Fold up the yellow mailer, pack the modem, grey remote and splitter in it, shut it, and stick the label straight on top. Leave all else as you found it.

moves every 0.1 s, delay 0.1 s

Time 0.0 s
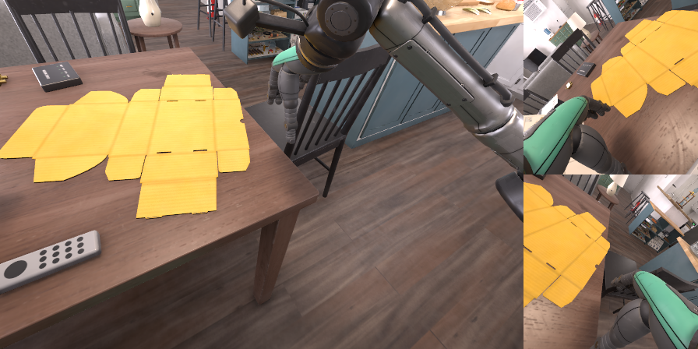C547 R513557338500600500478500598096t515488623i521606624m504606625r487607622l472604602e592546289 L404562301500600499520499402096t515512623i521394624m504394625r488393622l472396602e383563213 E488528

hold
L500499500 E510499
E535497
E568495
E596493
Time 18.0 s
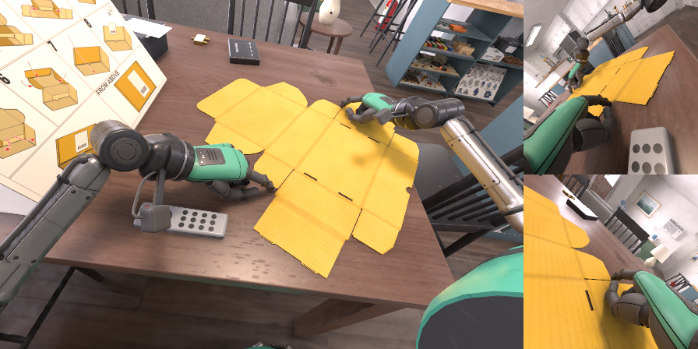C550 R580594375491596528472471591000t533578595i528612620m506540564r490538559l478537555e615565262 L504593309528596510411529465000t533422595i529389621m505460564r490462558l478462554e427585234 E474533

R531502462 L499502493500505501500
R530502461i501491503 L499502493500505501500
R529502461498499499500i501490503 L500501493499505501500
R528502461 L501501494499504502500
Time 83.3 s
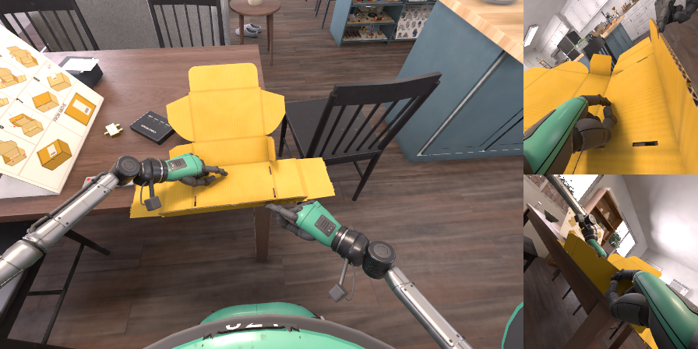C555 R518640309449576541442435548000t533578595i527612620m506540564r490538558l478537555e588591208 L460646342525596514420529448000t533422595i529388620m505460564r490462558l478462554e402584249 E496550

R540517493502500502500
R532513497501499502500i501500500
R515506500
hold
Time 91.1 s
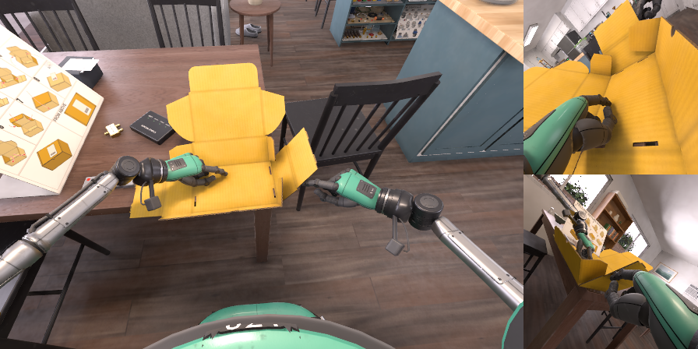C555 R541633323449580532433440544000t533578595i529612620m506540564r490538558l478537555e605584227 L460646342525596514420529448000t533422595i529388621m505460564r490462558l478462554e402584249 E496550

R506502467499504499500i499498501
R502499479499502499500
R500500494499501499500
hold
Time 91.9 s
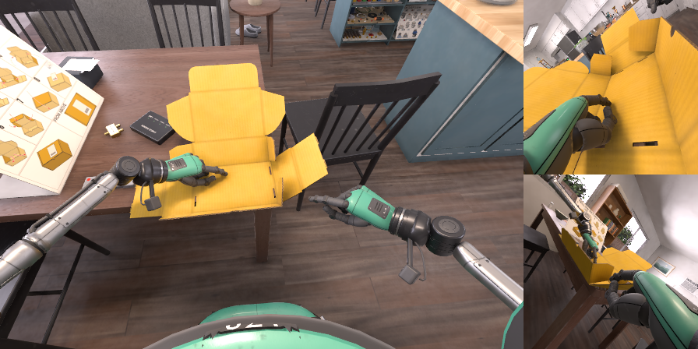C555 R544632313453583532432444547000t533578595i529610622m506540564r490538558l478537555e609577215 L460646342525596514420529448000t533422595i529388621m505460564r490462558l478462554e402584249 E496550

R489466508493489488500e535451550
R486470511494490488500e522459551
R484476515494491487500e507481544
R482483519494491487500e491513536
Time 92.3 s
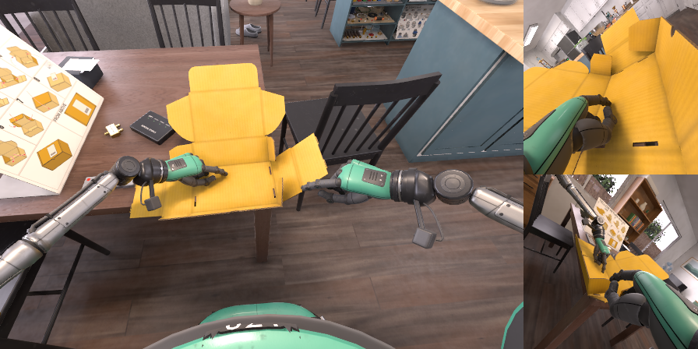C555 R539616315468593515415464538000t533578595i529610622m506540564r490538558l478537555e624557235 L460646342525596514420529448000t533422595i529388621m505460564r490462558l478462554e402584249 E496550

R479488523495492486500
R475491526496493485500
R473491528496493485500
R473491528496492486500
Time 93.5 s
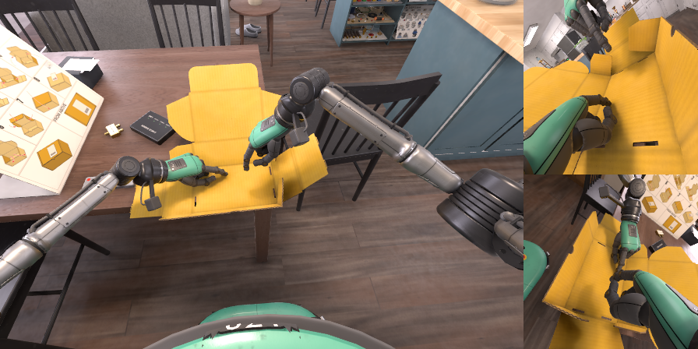C555 R505618338521598497403521510000t533578595i529610622m506540564r490538558l478537555e582575286 L460646342525596514420529448000t533422595i529388620m505460564r490462558l478462554e402584249 E496550

R493531500
R498529501
R499526501
R499516500
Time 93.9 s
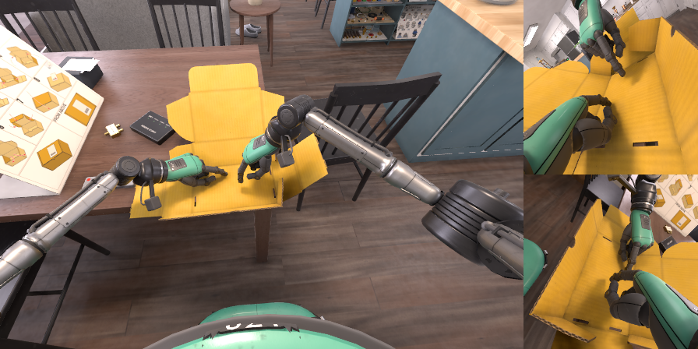C555 R501631338520598498403520510000t533578595i529610622m506540564r490538558l478537555e577579284 L460646342525596514420529448000t533422595i529388621m505460564r490462558l478462554e402584249 E496550

R500506501 Li497534506
hold
hold
R500501501
R500506501
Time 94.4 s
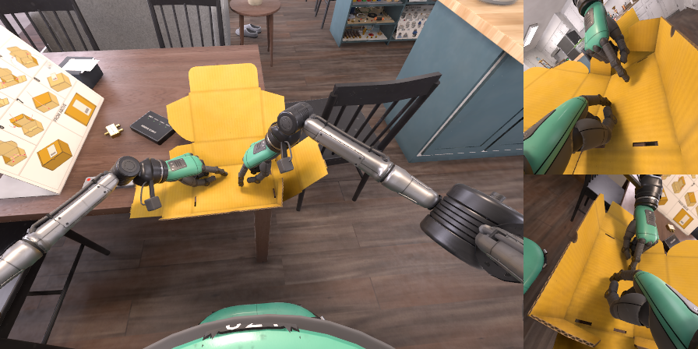C555 R502634338520598498403520511000t533578595i529610622m506540564r490538558l478537555e577580283 L460646342525596514420529448000t533422595i529388621m505460564r490462558l478462554e402584249 E496550

R500512501
R499514501499501500500
R499514501
R500514500
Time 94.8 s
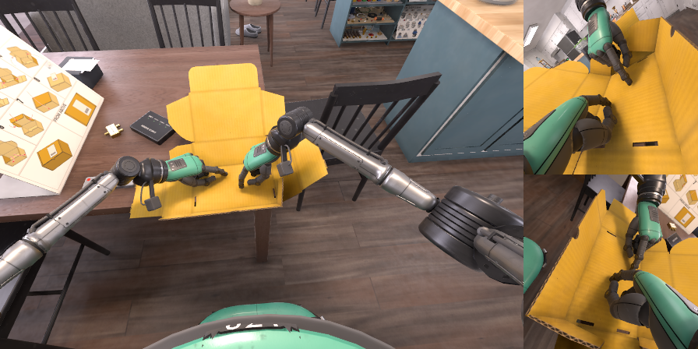C555 R501637338519598498403519511000t533578595i529609622m506540564r490538558l478537555e576581283 L460646342525596514420529448000t533422595i529388621m505460564r490462558l478462554e402584249 E496550

R501513500499500497500i499502499
Ri499503499 L496519496
hold
R501513500i499503499 Li499534505
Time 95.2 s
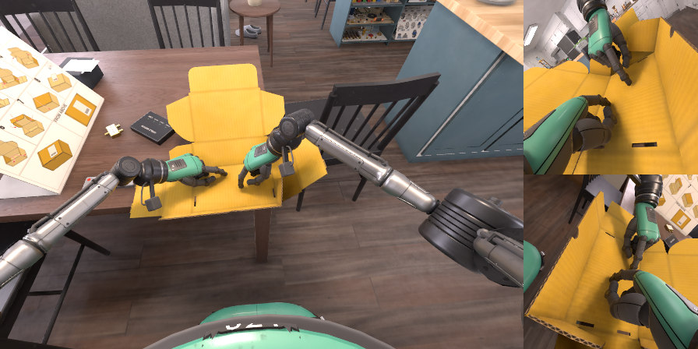C555 R501637339516599498402516511000t533578595i529608622m506540564r490538558l478537555e576581283 L460646342524596514420528448000t533422595i528388621m505460564r490462558l478462554e402584250 E496550

Ri499504499
hold
Ri499504499
Ri499504498
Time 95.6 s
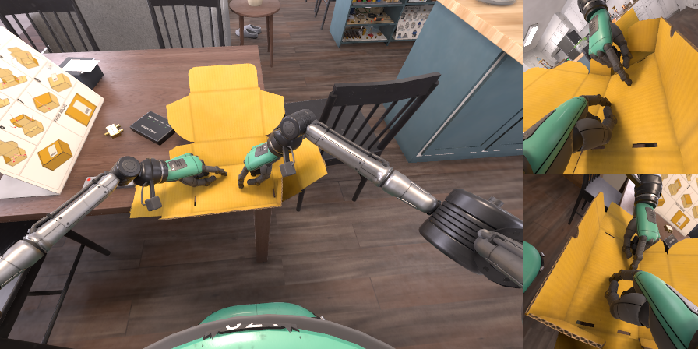C555 R501637339515599498402516511000t533578595i529608622m506540564r490538558l478537555e576581282 L460646342525596515420529448000t533422595i528389621m505460564r490462558l478462554e402584250 E496550

Li499533506
Ri499505498 L495518495
Ri498504499 L496511496
R500513500i498505499 L497503497i499533506
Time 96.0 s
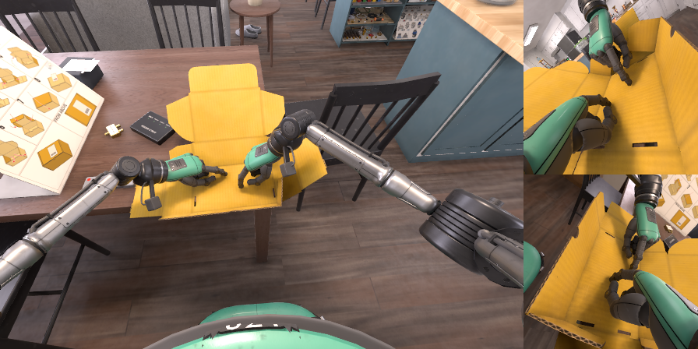C555 R501637339515599497402516511000t533578595i529609621m506540564r490538558l478537555e577581282 L460646342524596514420528447000t533422595i528389621m505460564r490462558l478462554e402584250 E496550

Ri498504499 L497496498
Ri498505499 L497490498497501506500i499527503
Ri498505498 L498480496495500509500i499518501
L498469494494499511500i500506500
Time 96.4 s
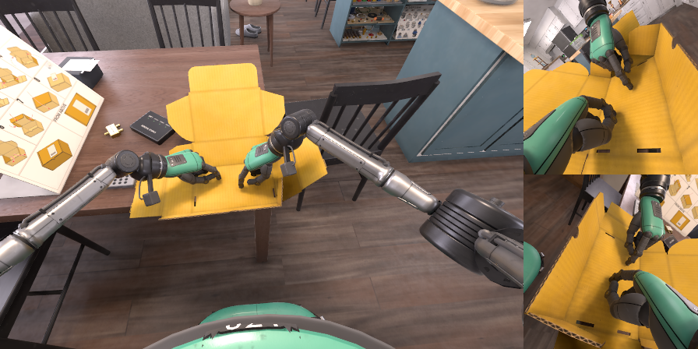C555 R501637339515599497402515511000t533578595i529608622m506540564r490538558l478537555e577581282 L460641340519598511418522447000t533423596i528415626m505460564r490462558l478462554e399582250 E496550

R500513499i497507497 L491465492496498507500i502484498
R500512499i497507498 L481468490498497502500i502478497
Ri497506498 L473473489500497498500i501480496
Ri497507498 L469477488502497496500i499489497
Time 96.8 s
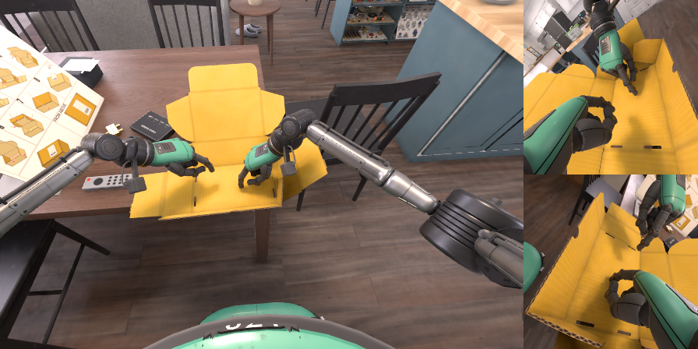C555 R501637338515599497402515511000t533578595i529608622m506540564r490538558l478537555e577581282 L454626336511599507419513444000t533422595i530398624m505460564r490462558l478462554e391574248 E496550

L467479489503497496500i498494498
Ri497508497 L467481491503497496500i499497499
L467494503502498496500
Ri498505498 L466508516501499497500
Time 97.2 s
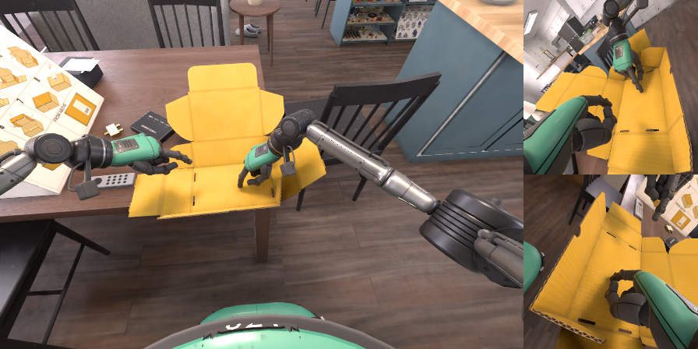C555 R501637338515599497402516511000t533578595i528611621m506540564r490538558l478537555e577581282 L441617331516598513422521441000t533422595i529390621m505460564r490462558l478462554e382564238 E496550

R500512500i498504498 L466516523501499498500
Ri499503499 L466516524501499498500
R501511499 L466516523
R501511498i500498501 L466515523501499499500
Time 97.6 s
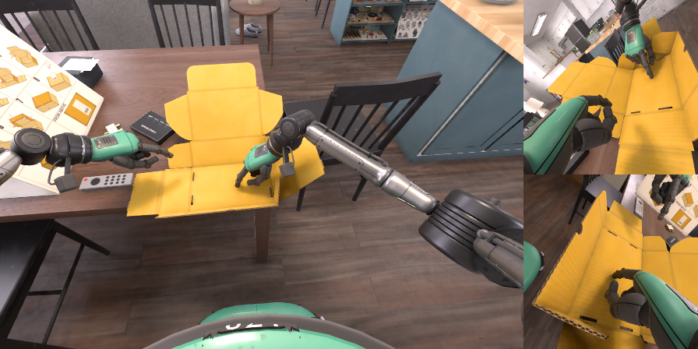C555 R501638338516599497402516511000t533578595i528619617m506540564r490538558l478537555e577581281 L426623340520597515424525440000t533422595i529390621m505460564r490462558l478462554e384567239 E496550

R502512498i500495502 L467516523501499499500
Ri500494503 L470518523501499499500
R501512498i500493503 L481524522501499499500
R501513498 L495530521
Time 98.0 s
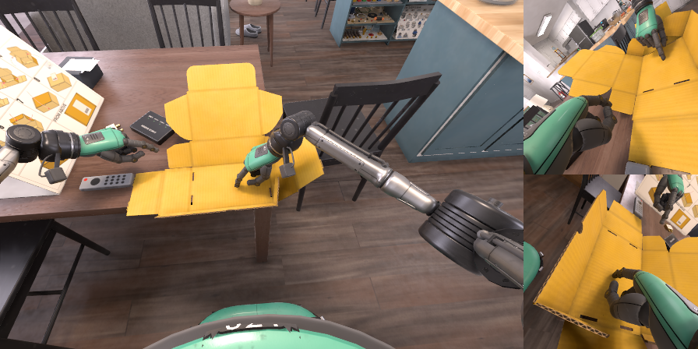C555 R501638339515599497402515511000t533578595i528619617m506540564r490538558l478537555e577582282 L413630350521596517425527440000t533422595i529390621m505460564r490462558l478462554e390572248 E496550

Ri500491504 L512531516501499500500
Ri500490505 L523526509502499499500e514510508
Ri500488505 L523513496502499498500
L522499483502499498500i503496499
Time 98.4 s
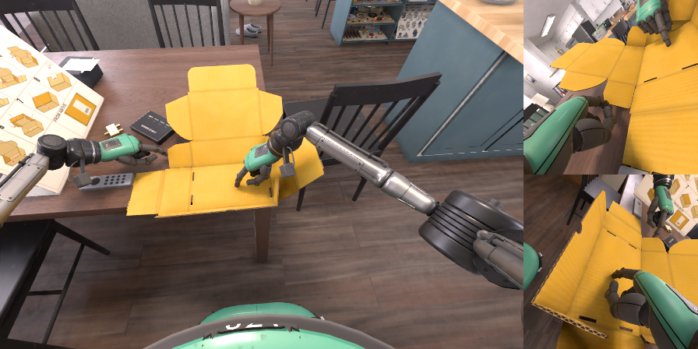C555 R501638339514599498402514512000t533578595i529617618m506540564r490538558l478537555e577582281 L418640355523595520427530439000t533422595i524397624m505460564r490462558l478462554e398577256 E496550

Ri499487505 L520490471502499498500i504492497
Ri499488504 L519486465502498498500i506490497
Ri499488504 L524493465501496499500i507489496
Ri499488505 L526499471500494500500i507491497
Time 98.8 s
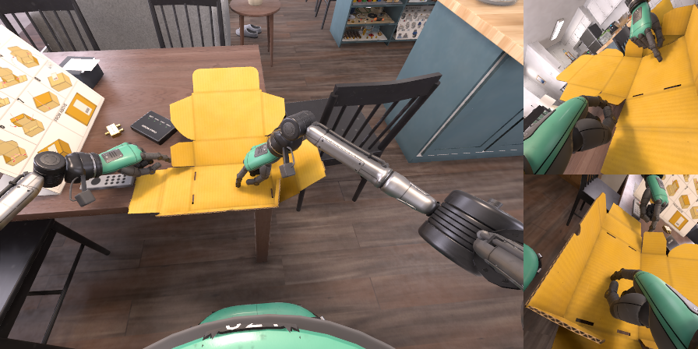C555 R500638339514599498402514512000t533578595i529614619m506540564r490538558l478537555e577582282 L425636343525594524431534437000t533422595i526393622m505460564r490462558l478462554e392577242 E496550

L518501483500496500500i506494497
Ri499486505 L507501494i505496498
Ri499485505
Ri499484505 Li501498499
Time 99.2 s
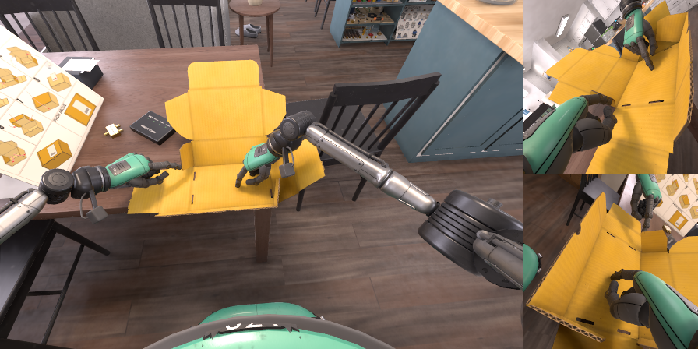C555 R500638339514599498402514512000t533578595i529614620m506540564r490538558l478537555e577582282 L431636337523594526434535433000t533422595i532386619m505460564r490462558l478462554e388575233 E496550

Ri499483505 Li501499500
Ri498483505 Li500499500
Ri498482505 Li499501501
L500501502
Ri498482505 Li498502501
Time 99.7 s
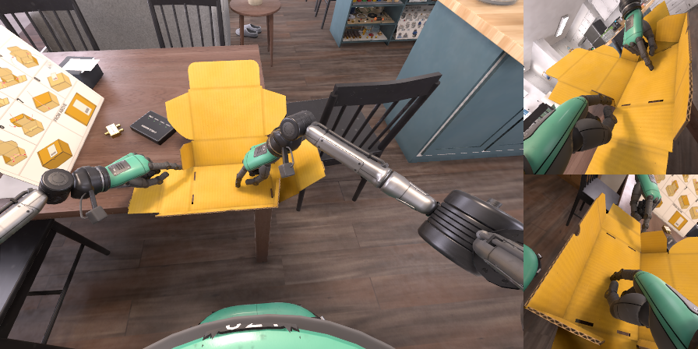C555 R500638339514599498402514512000t533578595i529612620m506540564r490538558l478537555e577582282 L431636336523594526434535433000t533422595i532386620m505460564r490462558l478462554e388575233 E496550

Ri499481505
Li499501500
Li499502500
Ri498480506 Li499502501
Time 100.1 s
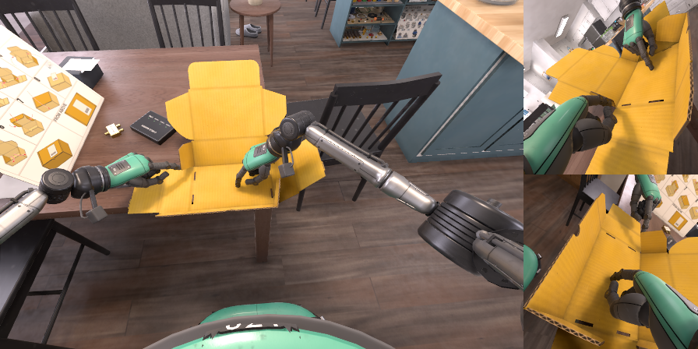C555 R500638339513599498402514512000t533578595i529612621m506540564r490538558l478537555e577582282 L431636337523594526434535434000t533422595i529389621m505460564r490462558l478462554e388575233 E496550

Li499502501
L507501500499498500500e496496501
L523500498499494501500
L535500498499491502500i501500500
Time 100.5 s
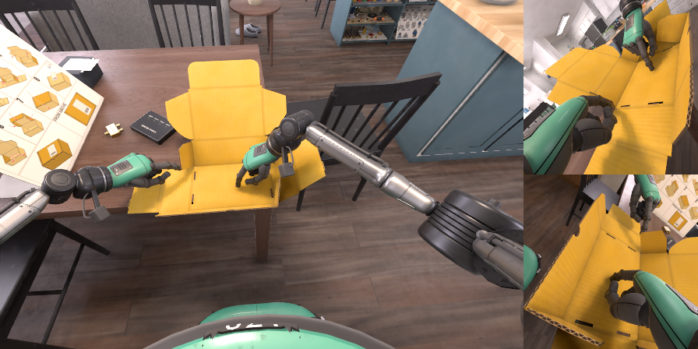C555 R500637339513599498402514512000t533578595i529611621m506540564r490538558l478537555e577582282 L433636336523594525436534431000t533422595i528391622m505460564r490462558l478462554e387574233 E496550

L537501504498490502500
R507515498 L535504510497490502500i502499499
Ri499479505 L532511518496489503500i501498499
L527517523496487504500i501497499
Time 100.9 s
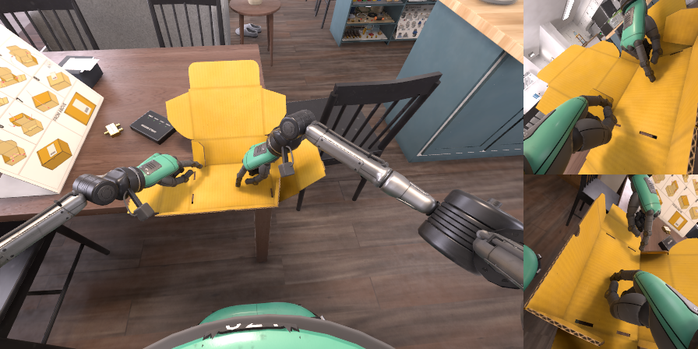C555 R500637339513599498402514512000t533578595i529611621m506540564r490538558l478537555e577582282 L449637338516595525445530422000t533422595i529392622m505460564r490462558l478462554e389575236 E496550

L516513517497490503500
L504505506499496502500
L491495499502505499500i500499499
Ri498479505 L482485497504512497500
